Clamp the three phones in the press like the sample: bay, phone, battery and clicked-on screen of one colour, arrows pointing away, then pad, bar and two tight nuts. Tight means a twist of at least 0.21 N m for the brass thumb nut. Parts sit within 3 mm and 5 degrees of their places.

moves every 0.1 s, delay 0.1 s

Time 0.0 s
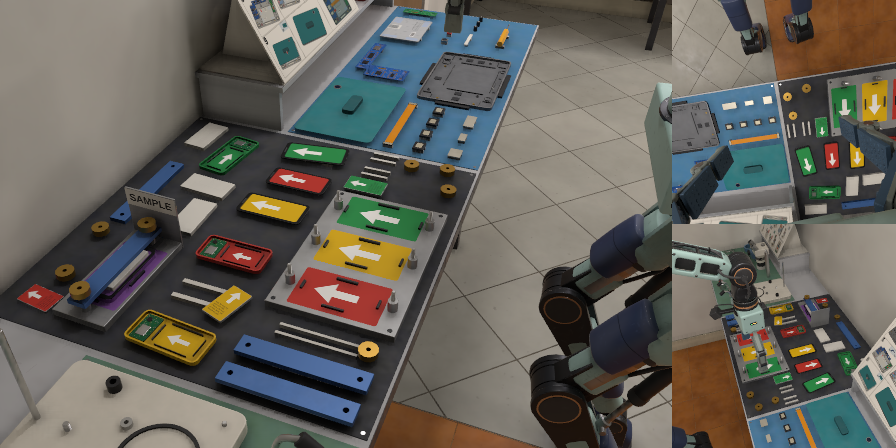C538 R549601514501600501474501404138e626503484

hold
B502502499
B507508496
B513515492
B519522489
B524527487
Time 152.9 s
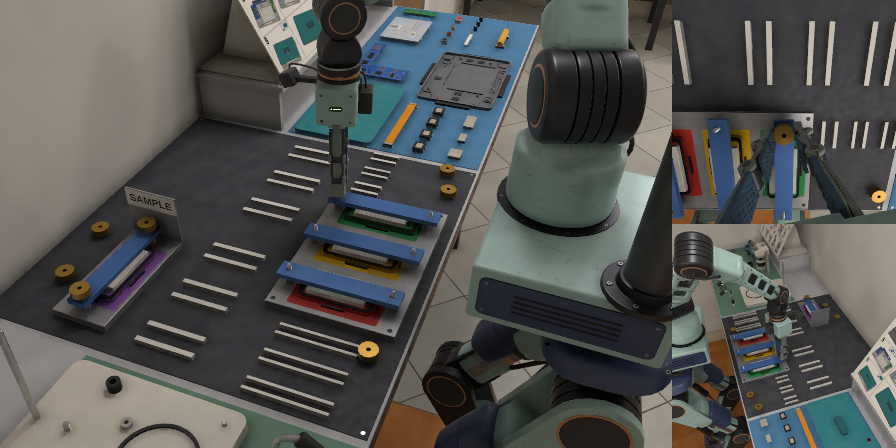C538 R501657480501600501510499600027e564527487

hold
hold
R500501500500525500500
R500502500500550500500
R500502500500560500500
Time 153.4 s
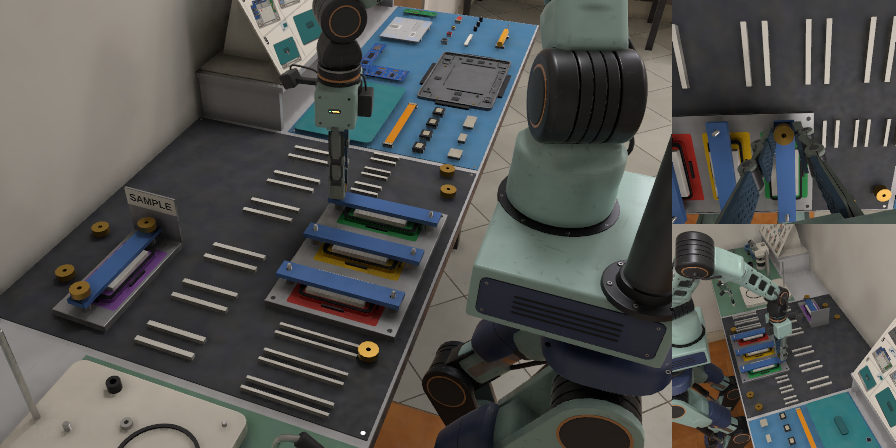C538 R501658480501600501534499594027e561524484

R500502500500560500500
R500502500500561500500
R500502500500560500500e485491483
R500502500500559499500
R500502500500560500500
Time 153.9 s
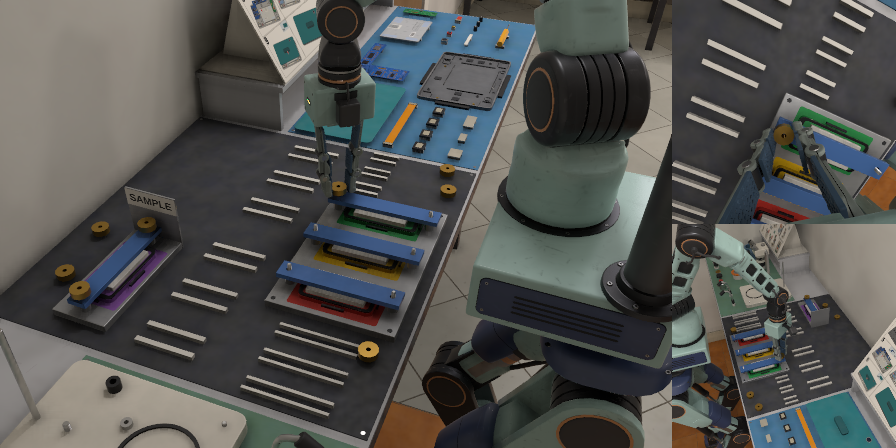C538 R501658480500600501599500510027e553517474

R500502500500561500500
R500502500500560500500
R500502500500559500500
R500502500500560500500
R500502500500560500500
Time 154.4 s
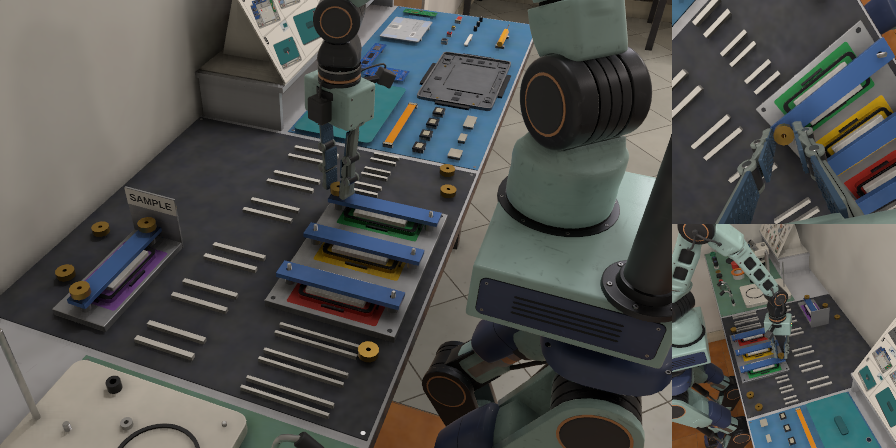C538 R501658480500600501553501415027e545514464

R500502500500561500500e488499489
R500502500500560500500
R500502500500559500500
R500502500500560500500
R500502500500561500500
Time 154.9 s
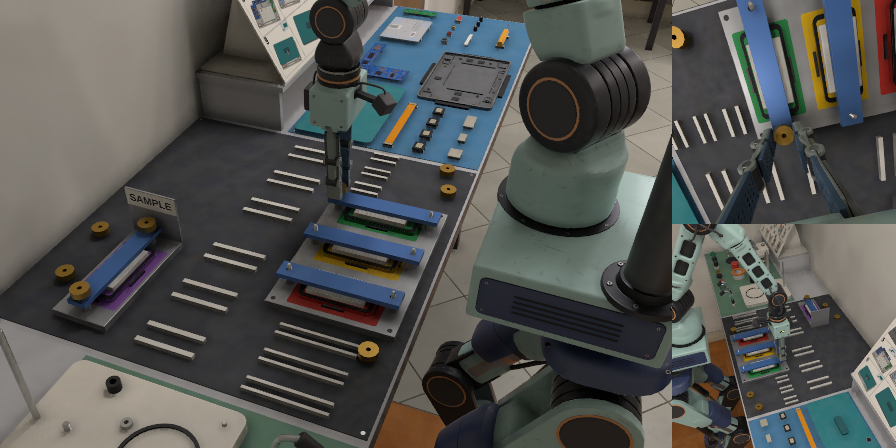C538 R501658480501600501456501410027e541513458

R500502500500560500500
R500502500500560501500
R500502500500559501500
R500502500500561500500
R500502500500560500500
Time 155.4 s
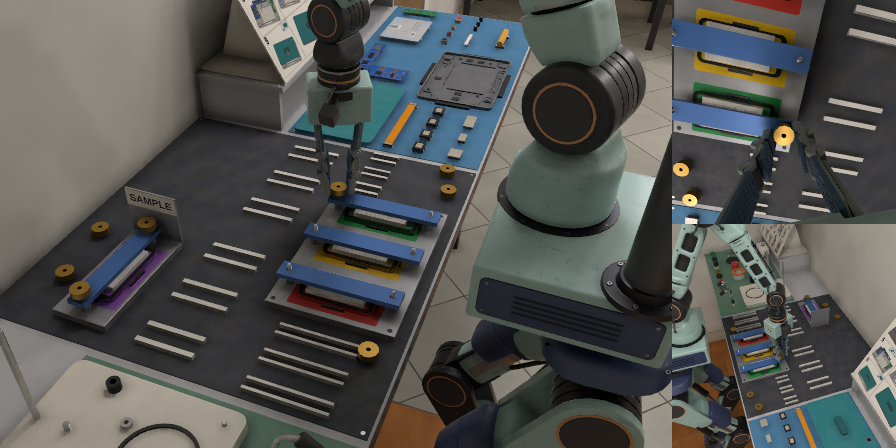C538 R501658480501600501401501512027e534512450

R500502500501560501500e490502489
R500502500501559500500
R500502500500560500500
R500502500501560501500
R500502500501561501500
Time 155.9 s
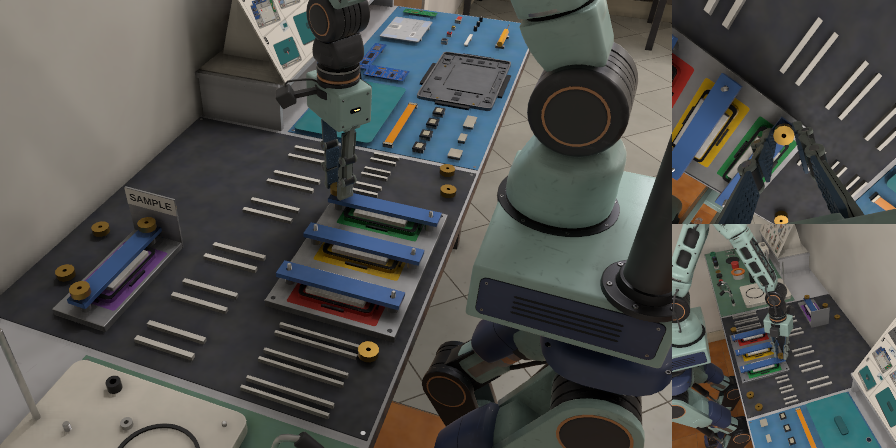C538 R501658480501600500468500595027e528513443

R499502501501560500500
R499502501500560500500
R500502501501559500500
R500502501501556500500e482509479
R500502501501535500500
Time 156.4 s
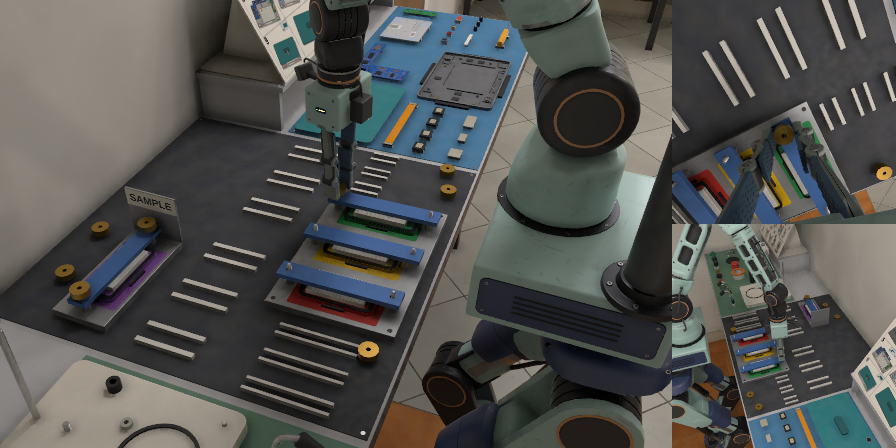C538 R501658480501600500564499577027e523515436

hold
hold
hold
R500502501500496500515
R500502501500489500508
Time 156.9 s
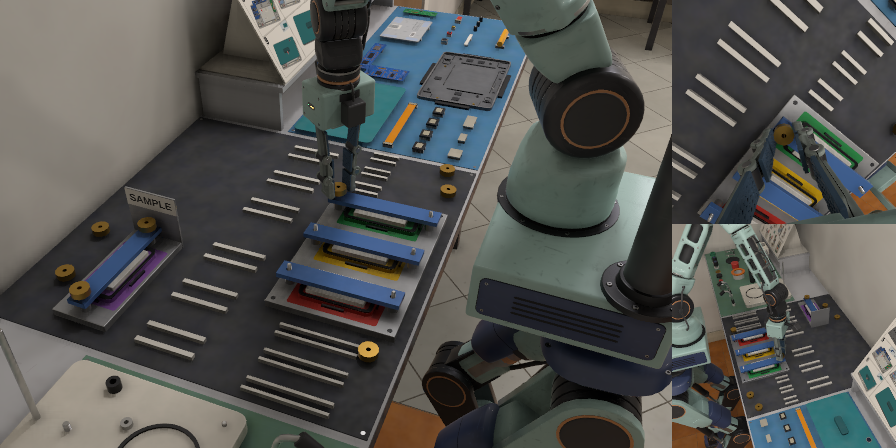C538 R501658479501600501584499554027e520516432

R500502500500471499500
R500500499500452499500
R500500500500444500500
R500500500500443500500
R500500500500444500500
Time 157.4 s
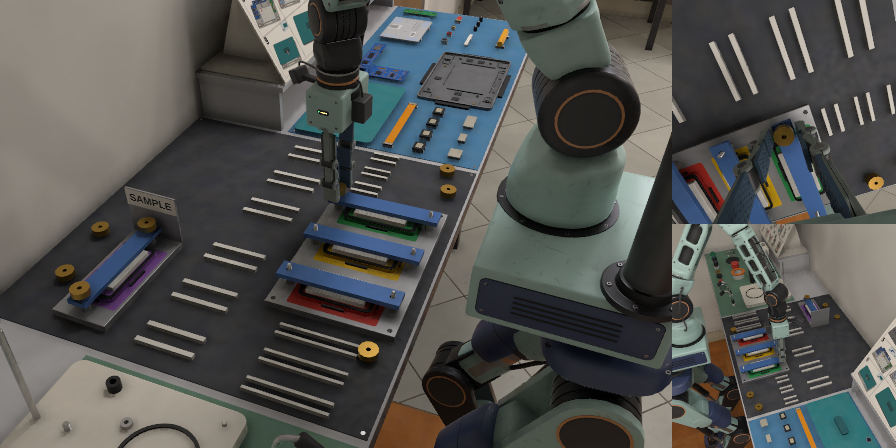C538 R501658480501600501526499597035e524514438

R500499500500442500500
R500500500500443499500
R500500500500443499500
R499500500499442499500
R500500500499442500500
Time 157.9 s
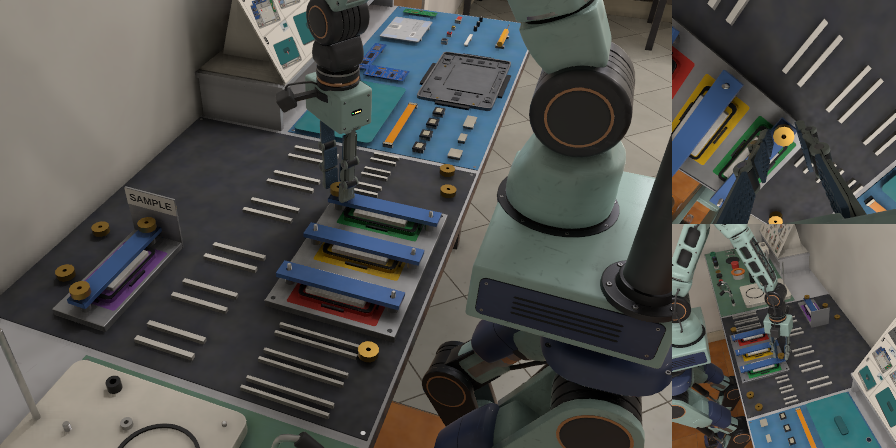C538 R501658480501600502435499576035e529513444

R500500500499443500500
R501500500500444500500
R500500500500444500500
R500500500500443499500
R500499500500444499500
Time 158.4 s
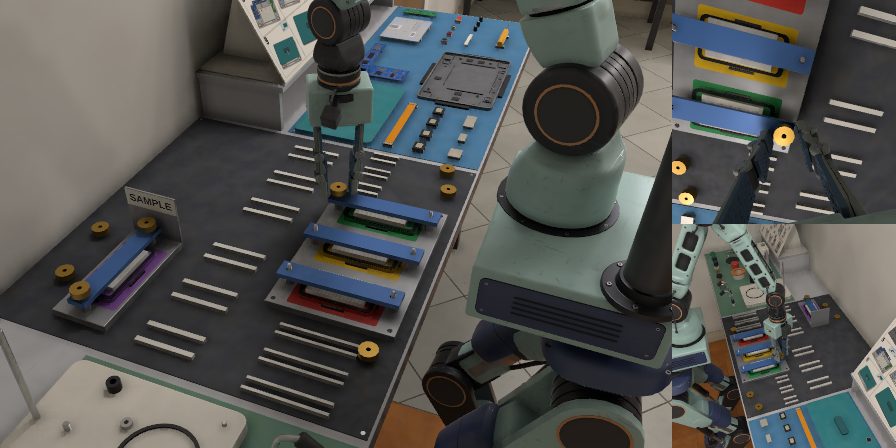C538 R501658480501600501405501467035e535512452

R500500500499443500500
R500500500499444500500
R500500500500442500500
R500500499500442500500
R501500500500444499500
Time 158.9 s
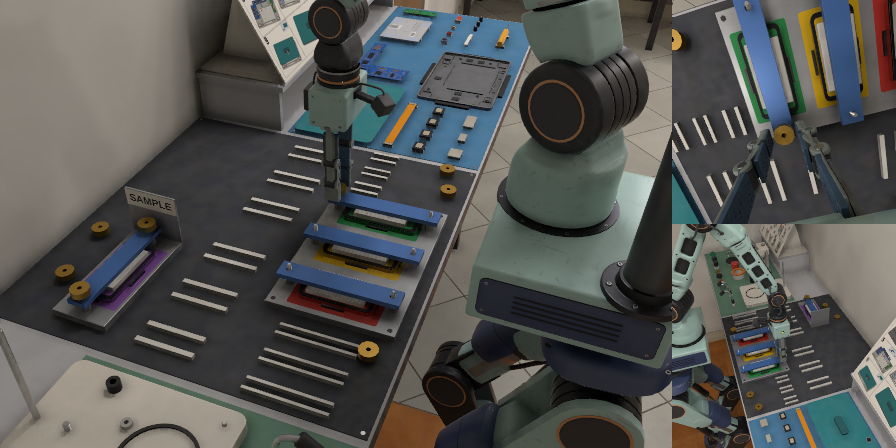C538 R501658480500600501485501401035e541513459

R500500500500444499500
R499500500500442500500
R500500500500443500500
R501500500500444500500e514505518
R500500500499443500500
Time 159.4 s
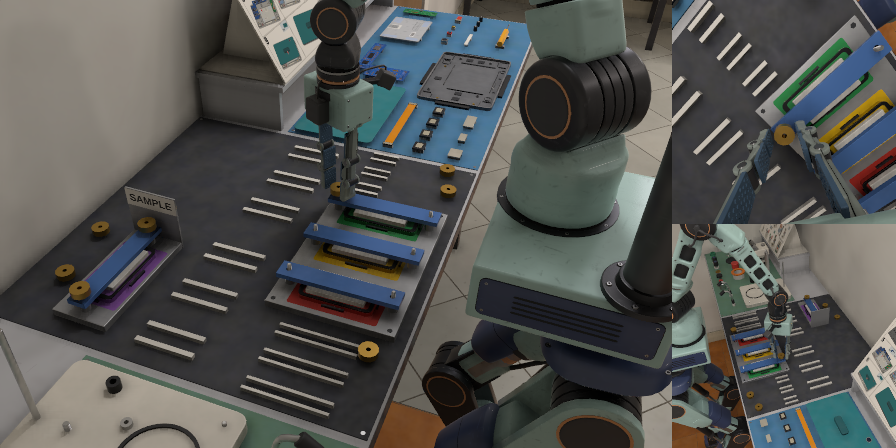C538 R501658480501600501580500440035e547515466

R500500501499443500500
R500500500500443500500
R500500500500442500500
R500500500500443500500
R500500500500446500500
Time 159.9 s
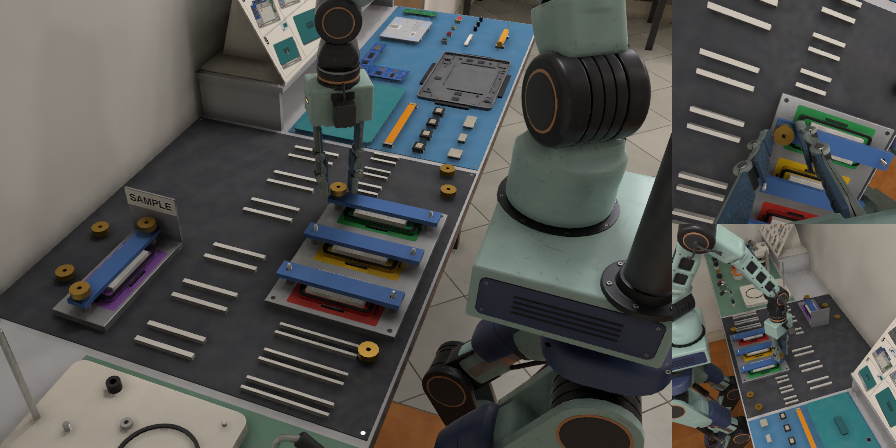C538 R501658480501600501595499532035e553518474

R501500500500466500500
R500500500
hold
hold
R500500500500504500483
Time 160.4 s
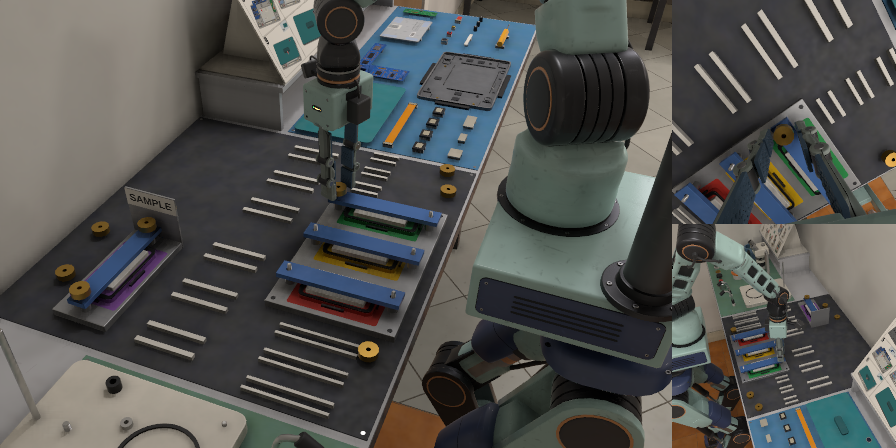C538 R501658480501600501567499575035e556520478

R500500500500511500500
R500500500500530500500
R500500500500548500500
R500500500500556500500
R500500500500559500500
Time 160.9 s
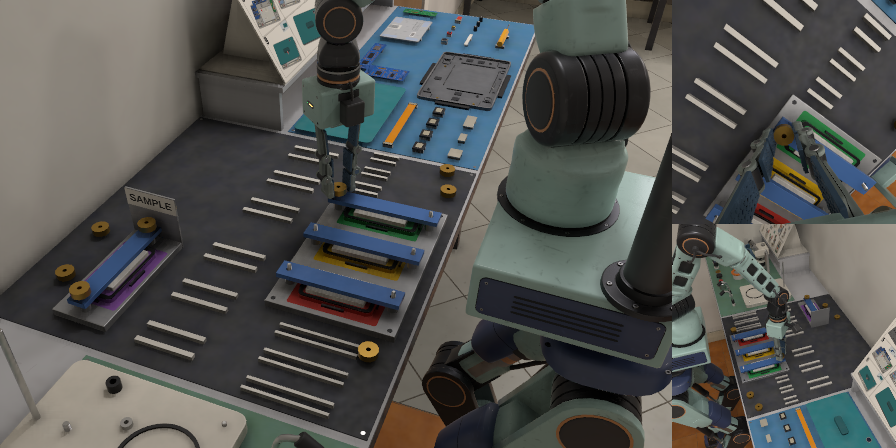C538 R501658480501600501591499541026e553518475

R500500500500558500500
R500500500501557500500
R500501500501558500500
R500501500500558500500
R500501500500558500500
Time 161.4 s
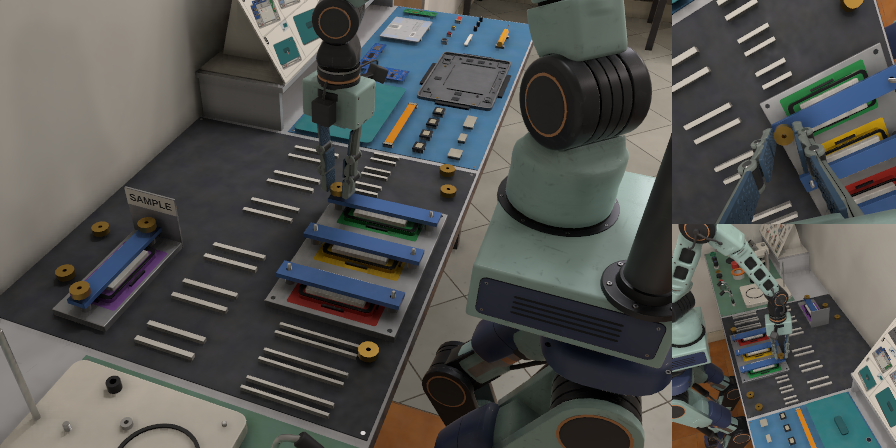C538 R501658480501600501578500437026e546514465

R500501500500557500500
R500501500500558500500
R500501500500558500500
R499501500500557500500e491499489
R499501500500558500500
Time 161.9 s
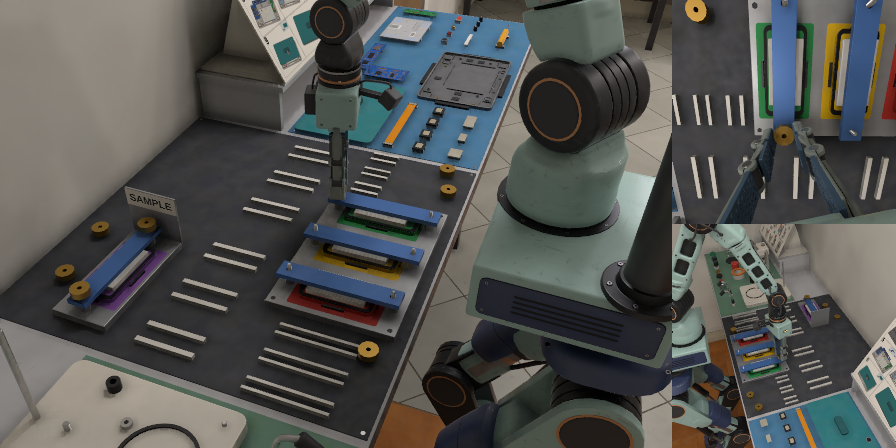C538 R501658480500600501469501405026e539513457

R500501500500558500500
R500501500500557500500
R500501500500558500500
R500501500500557500500
R500501500501557500500
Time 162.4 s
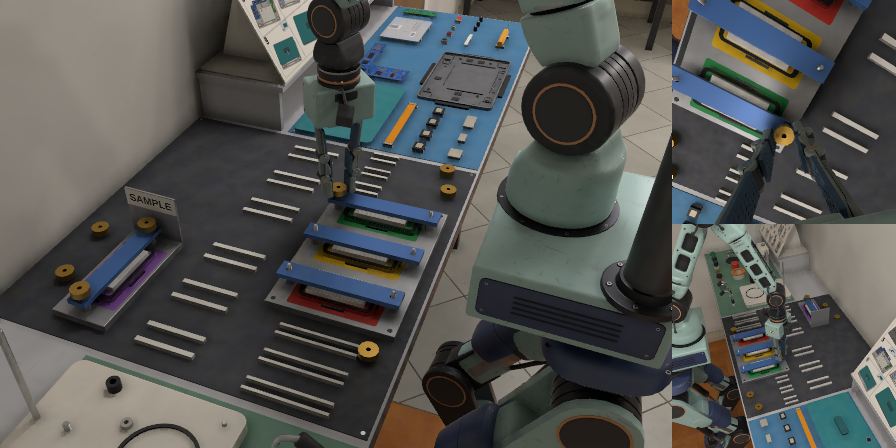C538 R501658480501600500404501473026e535512451

R500501500501558500500
R500501500500559500500
R500501500500559501500
R500501500501558500500e491502489
R500501500501557500500
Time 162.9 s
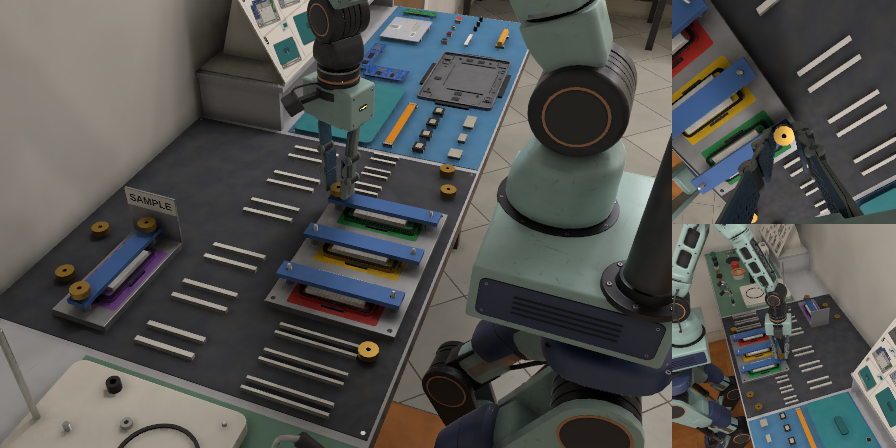C538 R501658480501600500441500581026e528513443

R500501500501557500500
R500501500501559501500
R500501500501558500500
R500501500501557500500
R500501500500558500500
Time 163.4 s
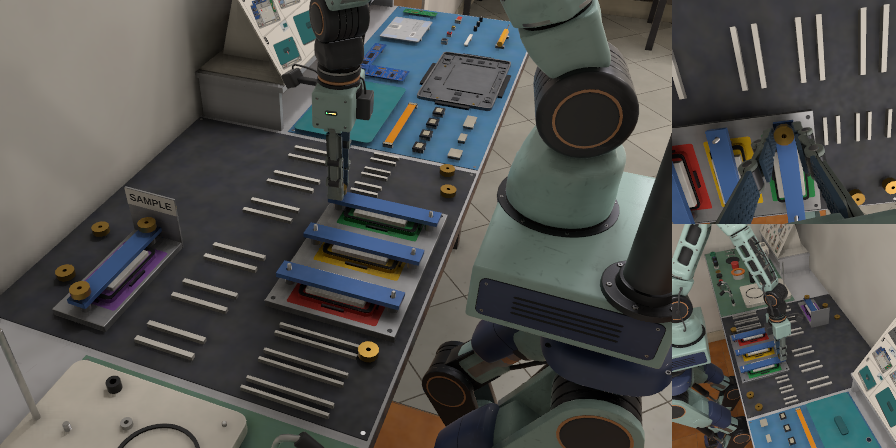C538 R501658480501600501544499590026e522515435

R500502500500553500500e479511477
R500501500501533500500
hold
hold
hold
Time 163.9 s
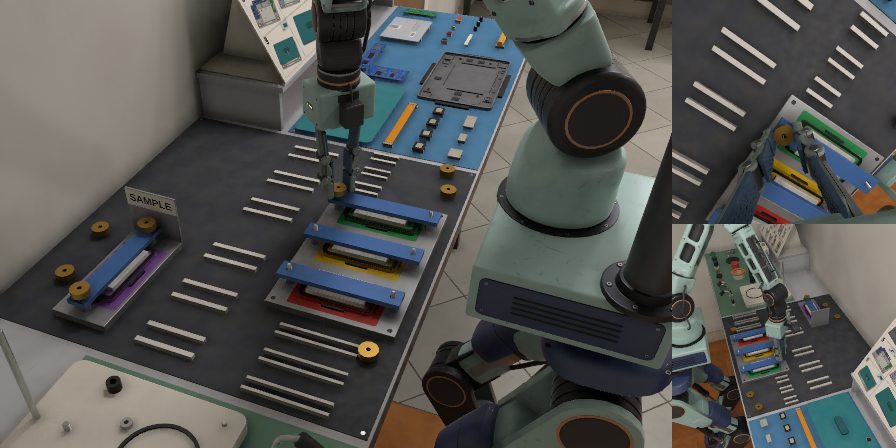C538 R501658479500600501588499547026e517518428

R500501500500496500515
R500501500500489499509
R500501500500471499500
R500500500499452499500
R501500501499445500500
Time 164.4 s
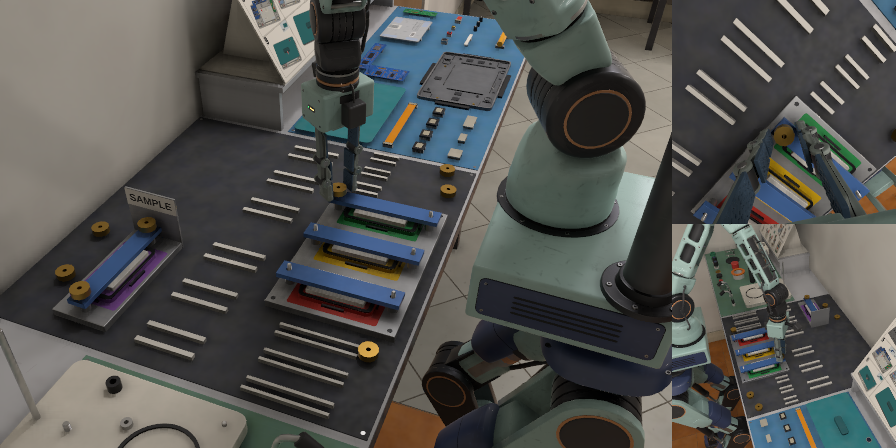C538 R501658479501600501569498572035e519517432

R500500500500443500500
R500500500500442500500
R500499500500442499500
R500499500500442499500
R499500500499443500500
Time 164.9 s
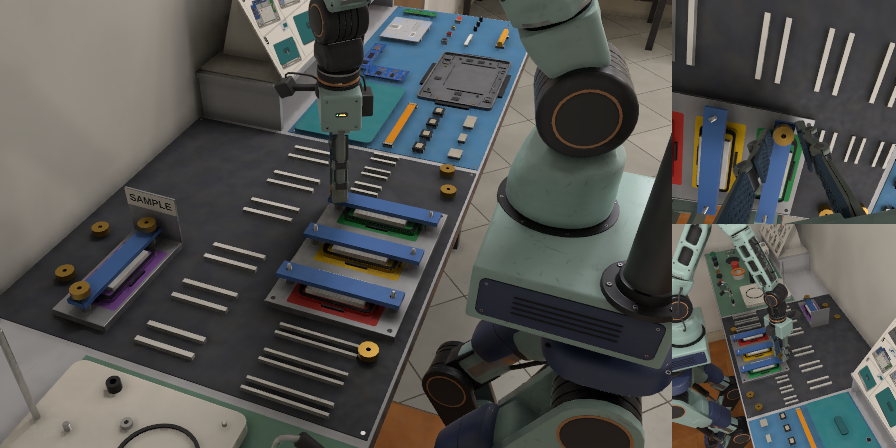C538 R501658480501600501469499595035e526514440

R500500500499443500500
R500500500500443500500
R500500499500442499500
R500500500500443499500
R500500501499444500500
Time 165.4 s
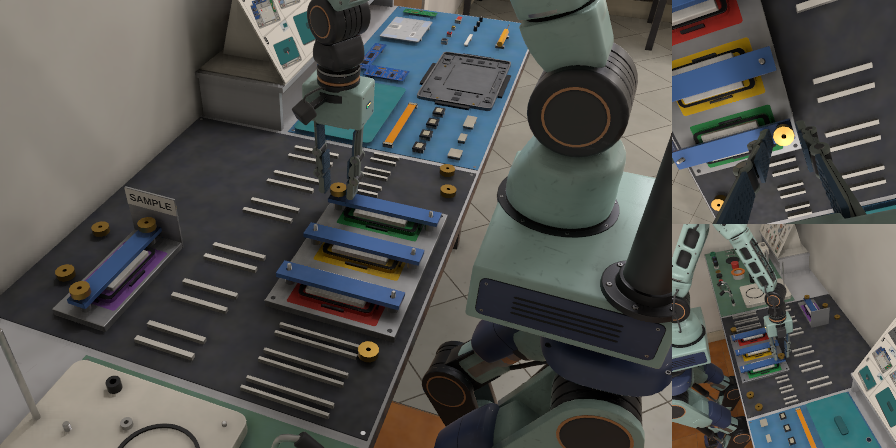C538 R501658480501600501404500527035e530513446

R501500500499443500500
R500500500500444500500
R500500499500442499500
R500500500500442499500
R500500500500443500500
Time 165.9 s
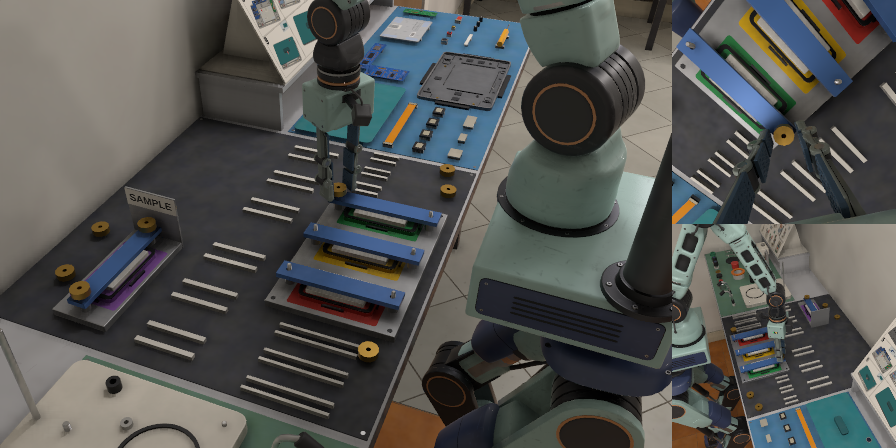C538 R501658480501600501438502421035e537513454

R500500500499443500500
R500500500500443500500
R500500500500443500500
R500500500500443499500
R500500500500444499500
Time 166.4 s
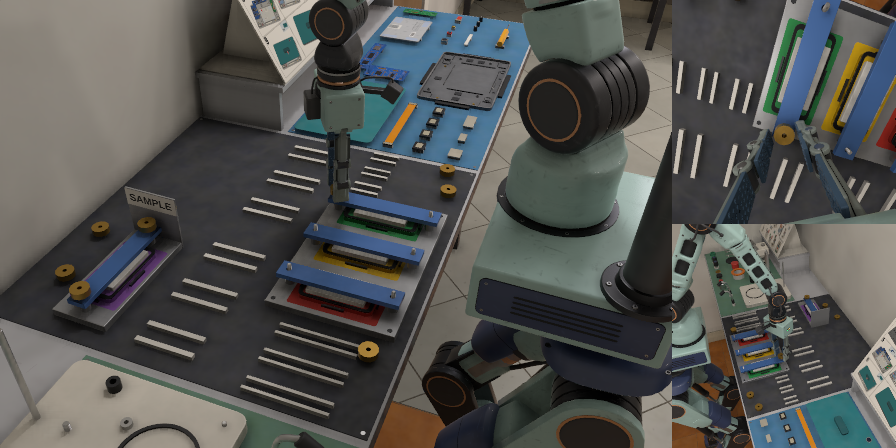C538 R501658480501600501531501405035e541513459

R500500500500443500500
R501499500499442500500
R500500500499443500500
R500500500500444500500
R500500500500443500500
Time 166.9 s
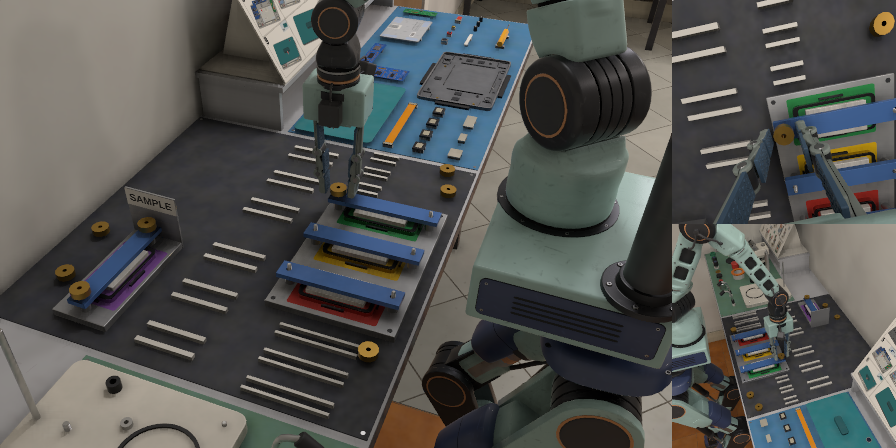C538 R501658480501600501600499492035e548515468

R500500500500442500500
R500500501500447500500
R500500500500468500500
R500500500500489500500
hold
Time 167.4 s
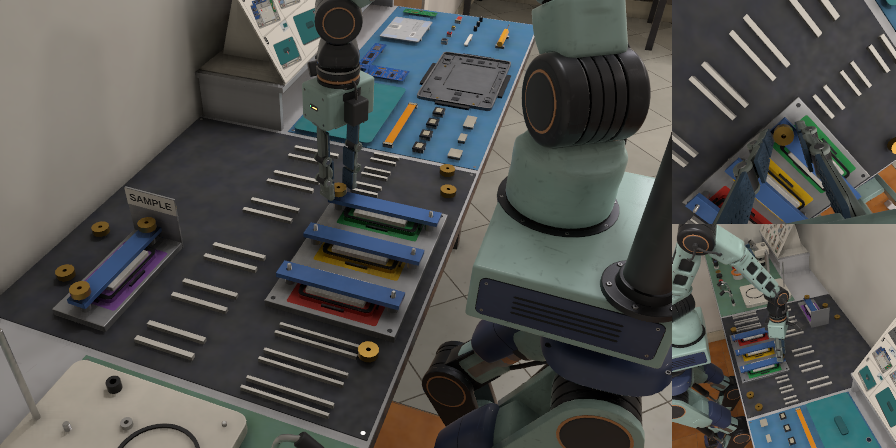C538 R501658480501600501573498569035e553518474

hold
R500500500500504500483
R500500500500511500500
R500500500500530500500
R500500500500548500500
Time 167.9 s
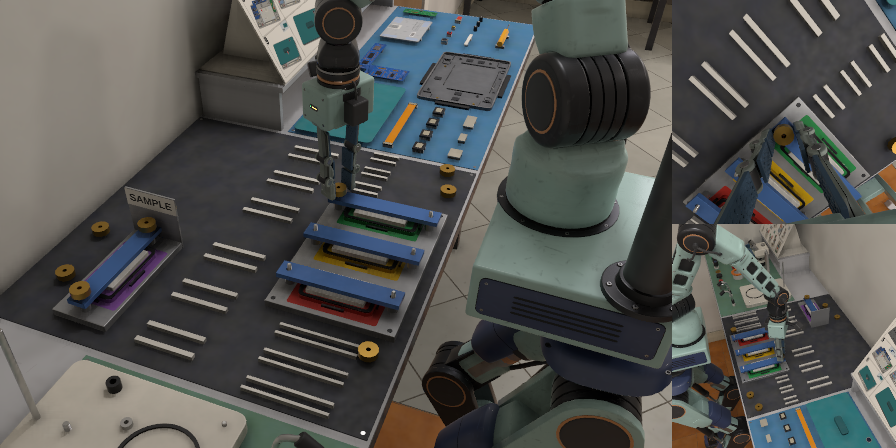C538 R501658480501600501581499559026e552517472

R500500500500557500500
R500500500500557500500
R500500500500559500490
R500500500500558500500
R500500500501557500500
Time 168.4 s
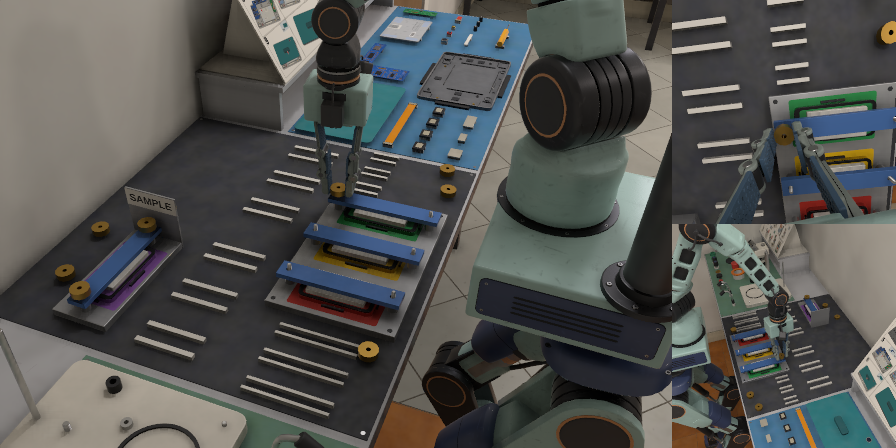C538 R501658480501600500595499467025e546515466

R500500500501557500500
R500501500500558500500
R500501500500559500500
R499501500501557500500
R499501500501558500500
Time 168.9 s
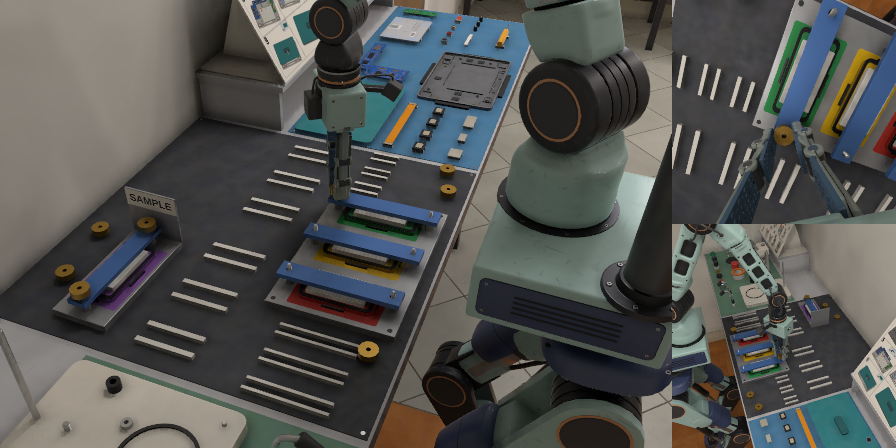C538 R501658480501600500504500400025e539513456

R499501500500558500500e492499490
R499501500501559500500
R500501501501557500500
R500501501501558500500
R500501501501559500500
